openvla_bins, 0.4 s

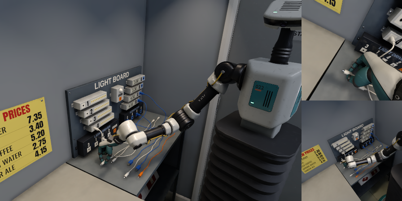R -234 302 989, -16 97 18, -87 -22 44, 1, tips 15 35 124, 16 58 126, 7 45 63, -10 42 56, -22 42 51. Base. Camera 701, 6 -92 -38

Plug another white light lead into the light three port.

127 127 128 128 128 128 0 128 128 128 128 128 128 128 128 128 128 128 128 128 128 128 128 128 128
